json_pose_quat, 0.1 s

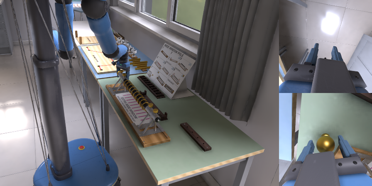R 462 171 36, -1 0 -100, 31 -95 0, 76. L 79 580 111, 0 0 -100, -97 24 0, 42. Base. Camera -394 -1268 781, 51 72 -46, 83 -56 4
{"right": {"position": [0.462, 0.171, 0.036], "rotation": [0.000, -0.987, -0.159, 0.003], "gripper": 0.076}, "left": {"position": [0.079, 0.580, 0.111], "rotation": [0.000, -0.616, 0.788, -0.001], "gripper": 0.042}, "base": [0.000, 0.000, 0.000]}

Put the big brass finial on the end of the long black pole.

{"right": {"position": [0.462, 0.171, 0.035], "rotation": [0.001, -0.987, -0.159, 0.002]}}
